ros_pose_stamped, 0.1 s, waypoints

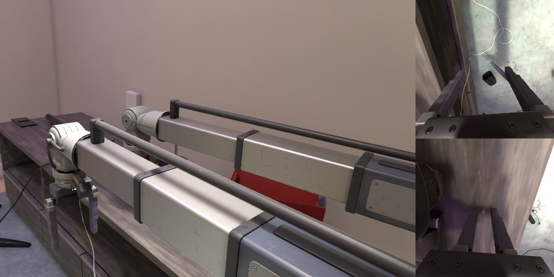R 849 -37 19, 0 0 -100, 1 100 0, 24. L 793 170 19, 0 0 -100, 0 100 0, 80. Camera 133 440 493, 65 -69 -32, -71 -70 6
right_pose: {position: {x: 0.8495, y: -0.0374, z: 0.0185}, orientation: {x: 0.005, y: 1.000, z: -0.002, w: 0.001}}
right_gripper: {position: 0.0245}
left_pose: {position: {x: 0.7933, y: 0.1703, z: 0.0185}, orientation: {x: 0.000, y: -1.000, z: 0.000, w: 0.001}}
left_gripper: {position: 0.0800}

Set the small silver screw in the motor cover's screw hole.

right_pose: {position: {x: 0.8495, y: -0.0402, z: 0.0185}, orientation: {x: 0.000, y: 1.000, z: 0.000, w: 0.000}}
right_gripper: {position: 0.0195}
left_pose: {position: {x: 0.7927, y: 0.1704, z: 0.0197}, orientation: {x: 0.000, y: -1.000, z: 0.000, w: 0.000}}
